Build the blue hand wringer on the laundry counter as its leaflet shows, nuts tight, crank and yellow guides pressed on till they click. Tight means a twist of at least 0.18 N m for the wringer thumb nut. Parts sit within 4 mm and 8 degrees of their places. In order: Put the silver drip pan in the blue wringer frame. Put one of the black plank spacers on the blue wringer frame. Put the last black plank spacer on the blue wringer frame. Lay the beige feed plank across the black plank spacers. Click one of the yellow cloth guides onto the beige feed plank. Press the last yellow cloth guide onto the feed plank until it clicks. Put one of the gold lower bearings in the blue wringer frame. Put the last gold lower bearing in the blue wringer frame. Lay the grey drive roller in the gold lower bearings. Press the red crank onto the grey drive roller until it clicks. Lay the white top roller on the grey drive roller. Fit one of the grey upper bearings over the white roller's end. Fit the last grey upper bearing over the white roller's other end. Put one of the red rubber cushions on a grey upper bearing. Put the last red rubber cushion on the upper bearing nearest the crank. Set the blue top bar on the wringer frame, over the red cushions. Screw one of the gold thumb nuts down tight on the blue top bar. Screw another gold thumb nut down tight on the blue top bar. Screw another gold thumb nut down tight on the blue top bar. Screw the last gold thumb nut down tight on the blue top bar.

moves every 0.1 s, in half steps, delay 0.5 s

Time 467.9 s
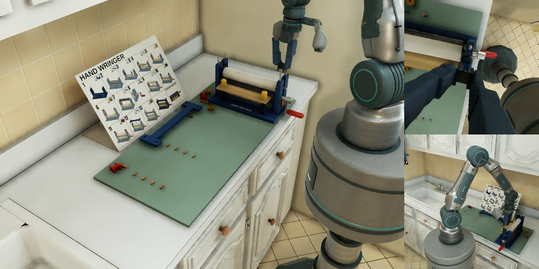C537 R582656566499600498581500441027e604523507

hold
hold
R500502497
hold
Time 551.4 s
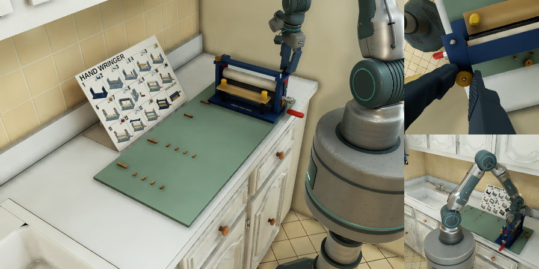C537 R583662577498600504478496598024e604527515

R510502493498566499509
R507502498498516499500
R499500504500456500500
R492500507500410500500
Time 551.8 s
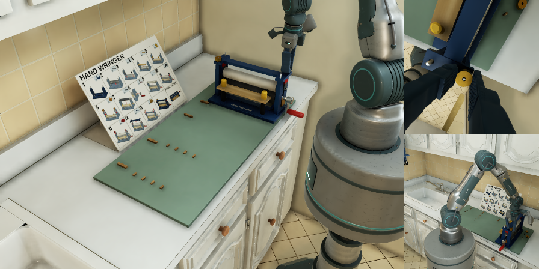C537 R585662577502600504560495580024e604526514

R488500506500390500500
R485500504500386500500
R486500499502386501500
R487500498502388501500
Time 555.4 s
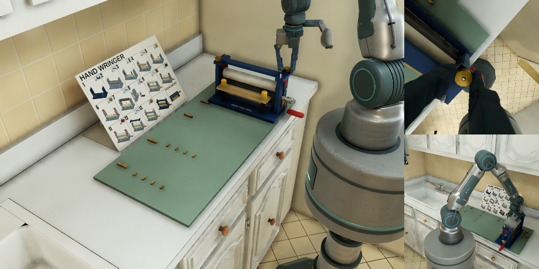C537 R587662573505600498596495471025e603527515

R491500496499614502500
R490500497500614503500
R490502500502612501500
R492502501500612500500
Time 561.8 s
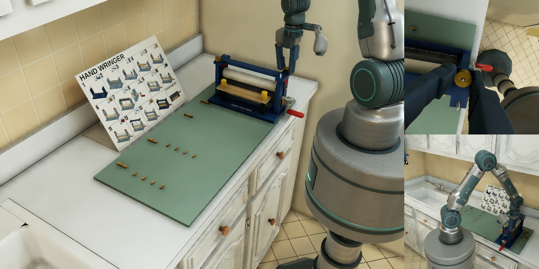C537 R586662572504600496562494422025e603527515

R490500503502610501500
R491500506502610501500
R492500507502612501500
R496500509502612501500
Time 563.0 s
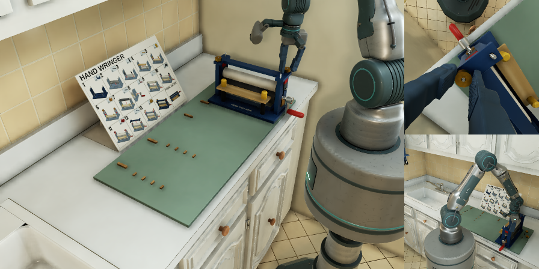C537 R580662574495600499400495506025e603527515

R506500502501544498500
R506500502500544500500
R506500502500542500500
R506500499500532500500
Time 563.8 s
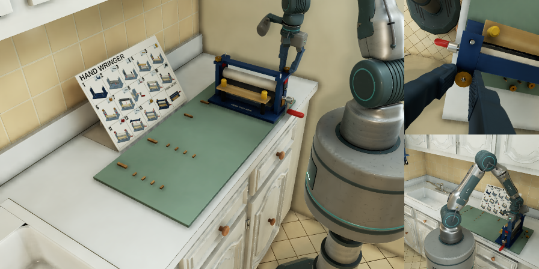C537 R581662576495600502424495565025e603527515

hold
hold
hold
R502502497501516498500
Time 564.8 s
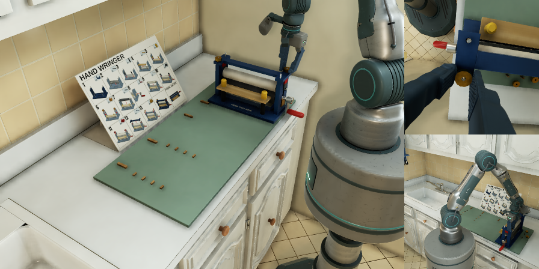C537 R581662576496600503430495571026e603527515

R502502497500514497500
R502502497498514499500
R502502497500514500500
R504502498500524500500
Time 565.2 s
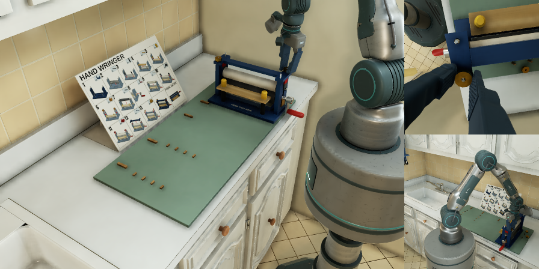C537 R582662577497600504451495587025e603527515

R506502499500534500500
R507502500500542500500
R508502499500542500500
R500500497500490500500
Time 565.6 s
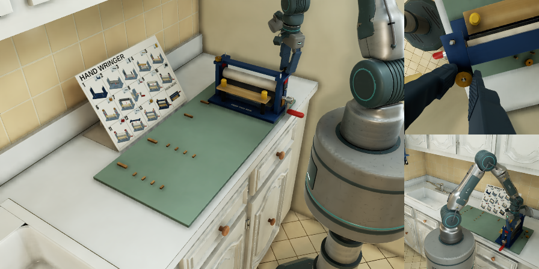C537 R582662577498600504461496592024e603527515

hold
hold
hold
hold
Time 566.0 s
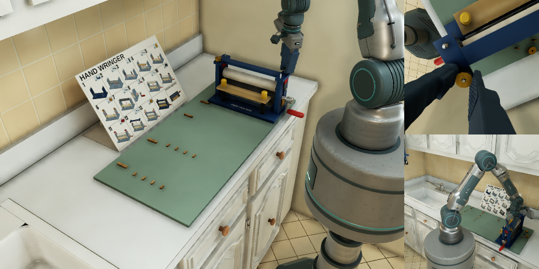C537 R583662577499600504484496599024e603527515

R500500497500498500510
R500500497500498500509
hold
hold
R502500497
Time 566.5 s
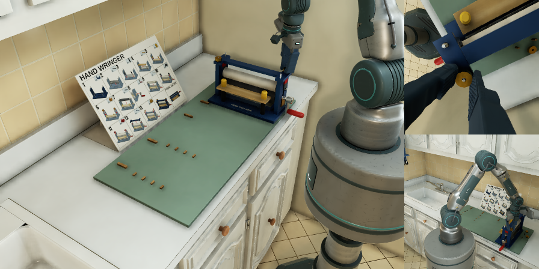C537 R583662577499600504477496597024e603527515

R501484498500498500503
R502458501500494500500
R499438504502474501500
R495432506502446501500
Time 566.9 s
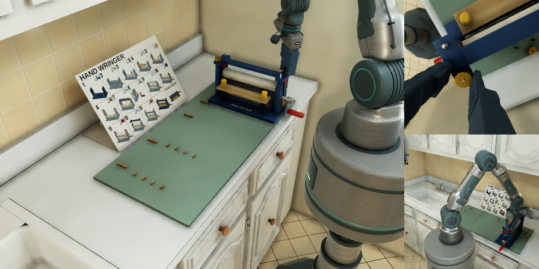C537 R582662577499600504476496597033e603527515

R487440518500428500500
R476452532500422500500
R467470545500422500500
R462484552500422500500
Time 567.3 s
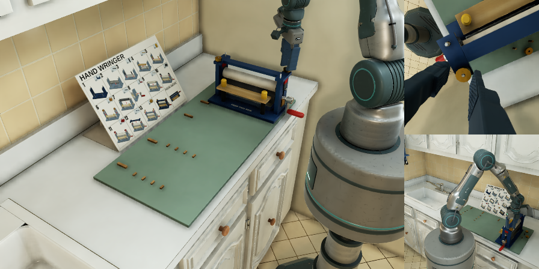C537 R582654578498600504468496595036e605524511

R462494556499422502500
R460500558500422503500
R462502556502424501500
R460502555502424501500
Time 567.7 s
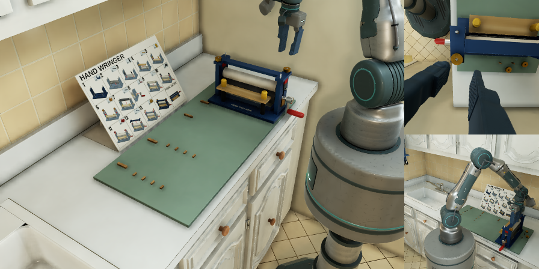C537 R578644583496600503427495568036e605523509

R460504555502422501500
R463508555502422501500
R464516553502422501500
R464524550502424501500
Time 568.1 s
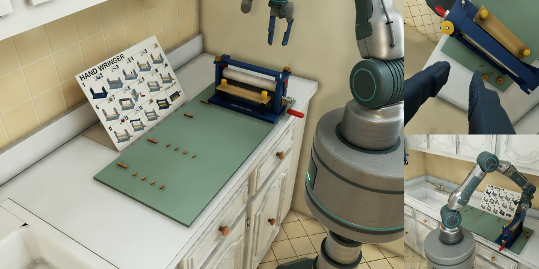C537 R569643597495600499401495510036e600531521

R468538544500424500500
R476548537500422500500
R484558525500422503500
R490564517502424501500
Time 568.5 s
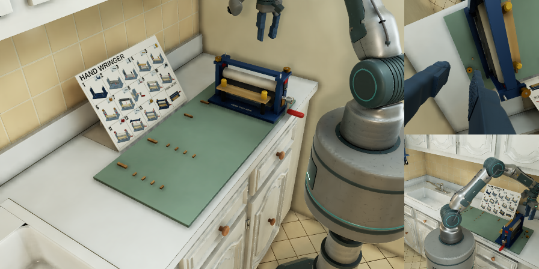C537 R560645609496600497412495453036e594541531

R495570506502424501500
R499570502502422501500
R501570498502422501500
R502570497500424500500
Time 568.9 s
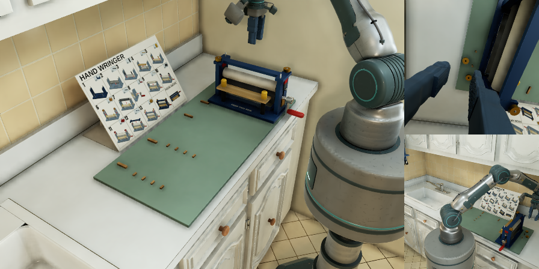C537 R554654618498600494452493412036e589554541

R502572497500424500500
R501570498502422501500
R501568498503424500500
R502564497503428500500
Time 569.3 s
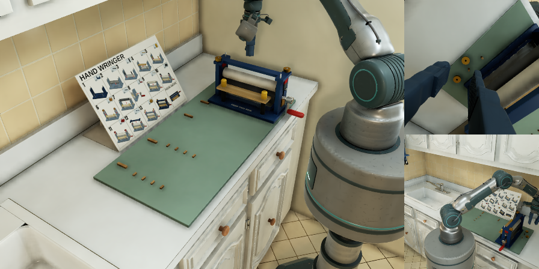C537 R553668619500600494501494400036e587560545

R502554497500440500500
R503536500500458500500
R503520500502478501500
R502506497502492501500
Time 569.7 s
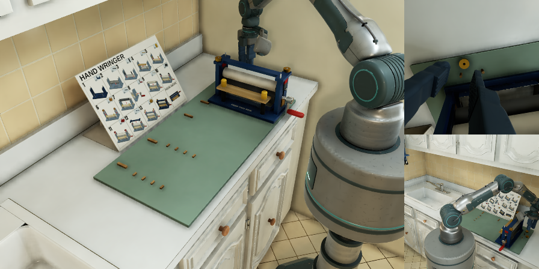C537 R553685619503600495561494421036e583570549

R502502497
hold
hold
R501510498
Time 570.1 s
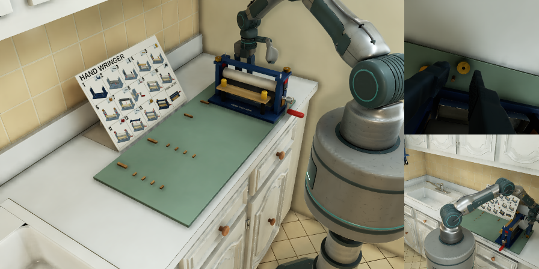C537 R553694619504600496584494446036e582575551

R501526498501502498500
R502540497
R502544497
R501538498
R500526500
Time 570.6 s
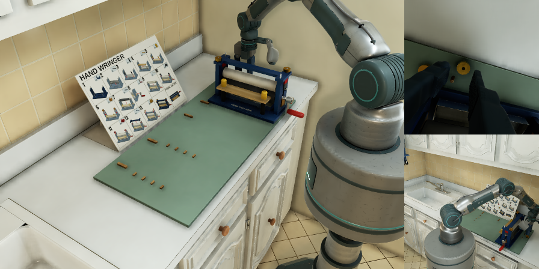C537 R554694619504600497584494446036e582575551

R498512499
hold
R501500498
R501500498500500500478
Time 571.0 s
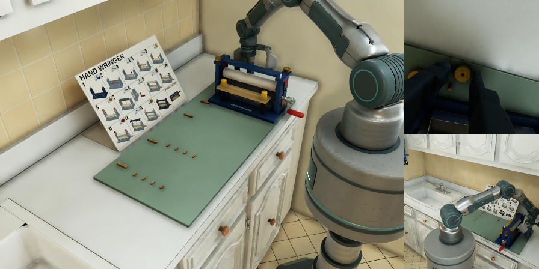C537 R554703619505600497584494446036e581581553

hold
hold
hold
hold
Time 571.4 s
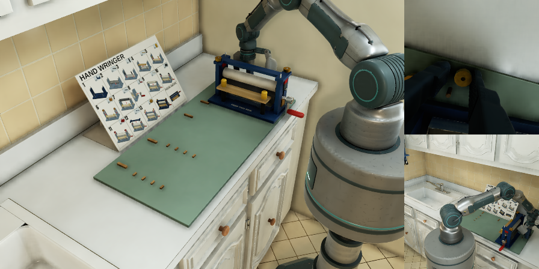C537 R553705619505600497584494446036e580582553

hold
R501472498
R502442497
R504414495
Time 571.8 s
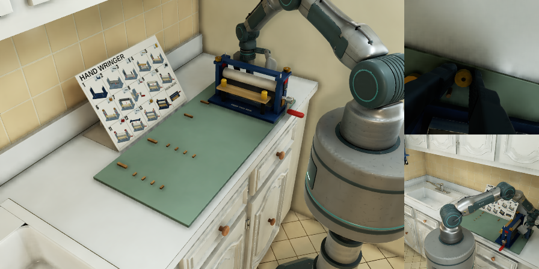C537 R553705620505600497584494446025e580583553

R507404488
R510398475500498500500
R518404461500492500500
R524414446500482500500
R531424434498472499500
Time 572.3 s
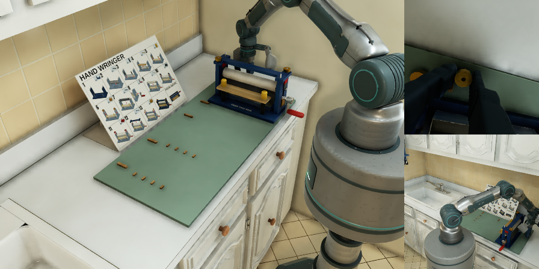C537 R553697619505600497584494446025e582575551

R535436421498466499500
R540446415498466499500
R539450412498466499500
R539450412498466499500
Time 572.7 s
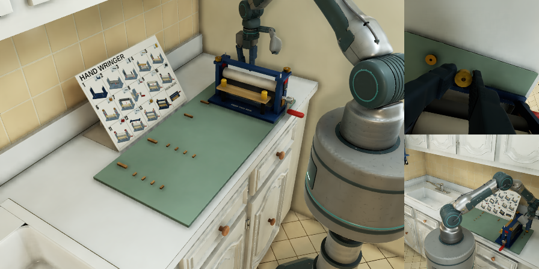C537 R556676614505600498586495449025e586556541

R539450412498466499500
R541450413498466499500
R540452415498468499500
R537458418498470499500
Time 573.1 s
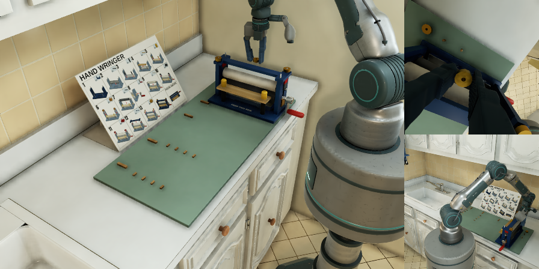C537 R564663597505600500596495471025e592539527

R534474423498472499500
R529496432498474499500
R520516455497480500500
R510526480497486500500
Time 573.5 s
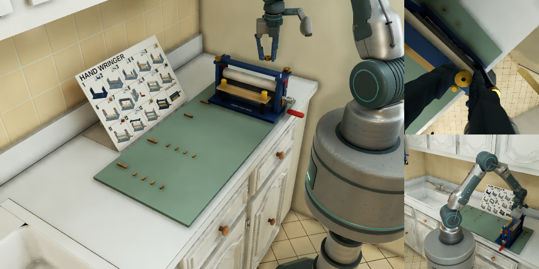C537 R572652579505600501600495496025e599525511

R504522495498492499500
hold
hold
hold
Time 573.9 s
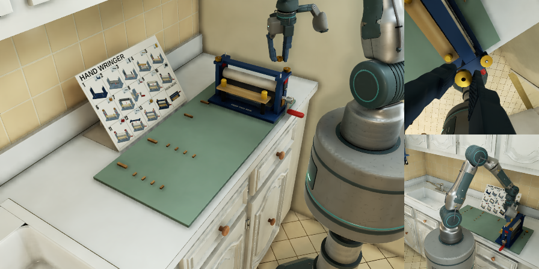C537 R578648564505600502599495516025e604520500

R501518498
R501534498
R501534498
R502522497
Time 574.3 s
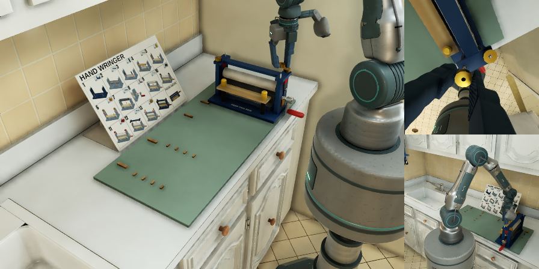C537 R579652563505600501598495521025e603520502

R501516496
R500516497
R501518498
R502516497502508501500
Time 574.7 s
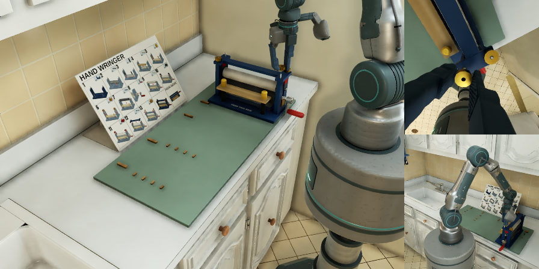C537 R579656563505600501598495521025e602522505

R501510491502550501500
R501504488500594500500
R498502486500614500500
R495502486499618502500
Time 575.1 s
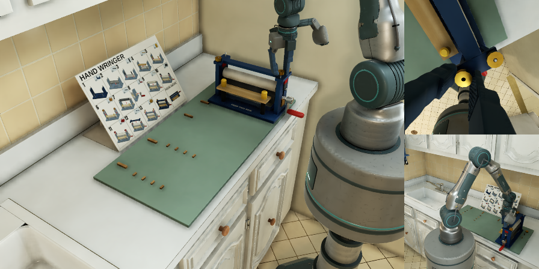C537 R579660563505600501598495521025e601523507

R494500488499618502500
R493500490499618502500
R490500493499618502500
R489500495499618502500
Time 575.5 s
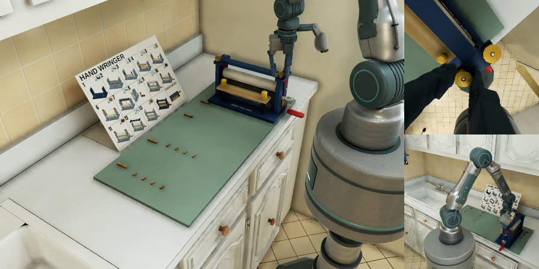C537 R579661562506600499597494475025e600524508

R490500497499618502500
R490500500500618503500
R490500503502618501500
R494500505500618500500
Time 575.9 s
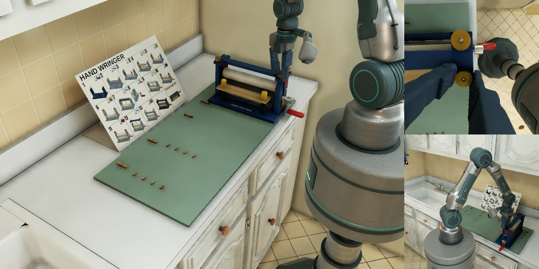C537 R577662559503600495542494409025e600524508

R494500508500620500500
R497500508502620501500
R500500510502618501500
R503500510502618501500
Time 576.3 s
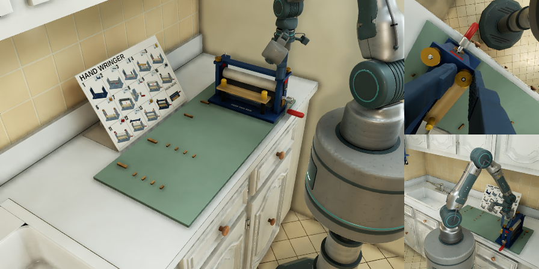C537 R575662559499600494466494406025e600524509

R506500509500618500500
R509500509500618500500
R510500507500618500500
R514500505500618500500
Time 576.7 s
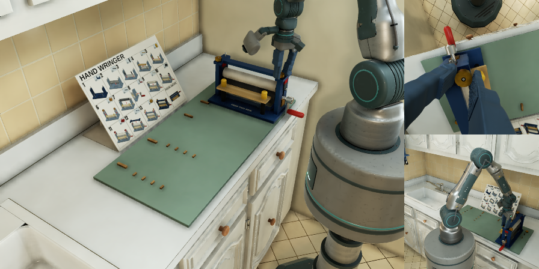C537 R572662562495600497403495478025e600524509

R513500502500618500500
R514500501501618498500
R515500496501618498500
R515500493500620500500
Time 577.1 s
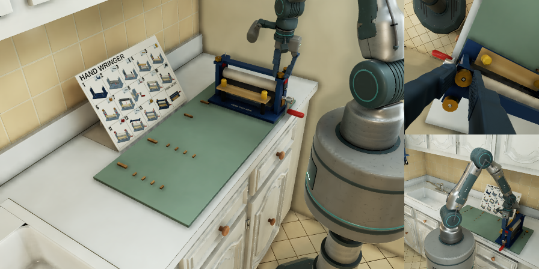C537 R573662564495600502421495561025e601524509

R513500492500620500500
R511500491498610499500
R508500493498568499500
R504500495498524499500
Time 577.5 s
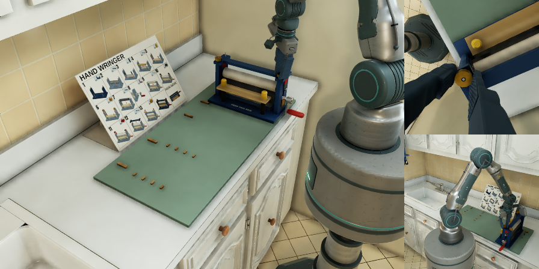C537 R576662566499600505497495600025e601524508

hold
hold
R503500500500500500510
R504500501500492500508
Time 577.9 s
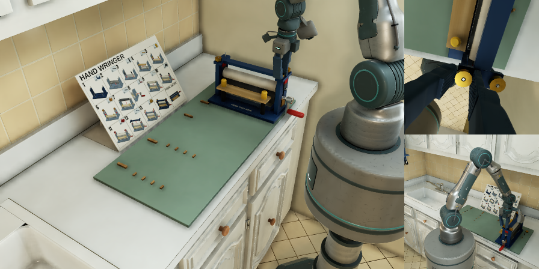C537 R578662565503600504571495570025e600524508

R501500506500452500500
R494500505500410500500
R488500503500390500500
R486500502500386500500
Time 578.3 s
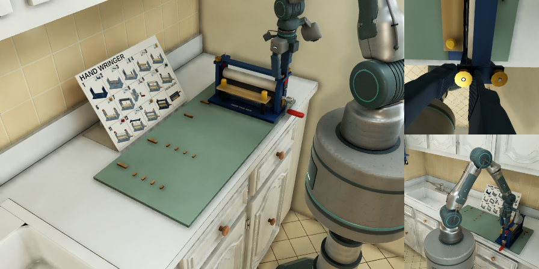C537 R578662565504600504574495567025e600524508

R486500499500386500500
R486500495502384501500
R487500491500384503500
R489500487499386502500
